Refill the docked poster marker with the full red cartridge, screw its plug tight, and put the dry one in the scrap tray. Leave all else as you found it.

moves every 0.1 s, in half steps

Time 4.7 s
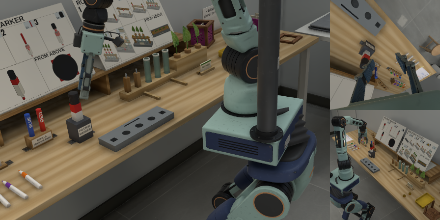C527 R429639569470595487524494403070e523539552

R449482577510504475500
R448480581512504476500
R450482573510504477500
R455484568509504479500
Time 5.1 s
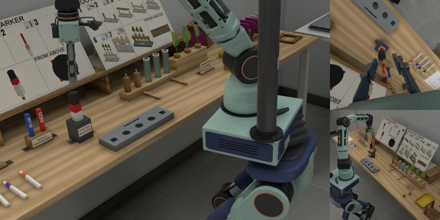C527 R417634588492600496520498402051e501550552

R468490549507502485500
R479492529503500492500
R490494513502500498500
hold
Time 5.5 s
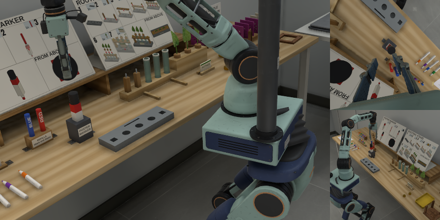C527 R412632595500600500519499402051e490559556

R500500500
hold
R500502498
R502508490
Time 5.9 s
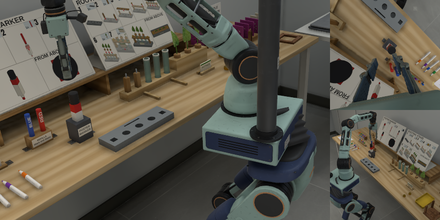C527 R412632595500600500519500402051e491558556

R507518483502500498500
R511534471
R514548466502500498500
R510556473
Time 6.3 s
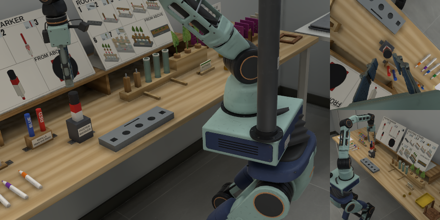C527 R414639590501600501519501402051e492557552

R506560487502500500500
R503550496
R502538498
R502524500
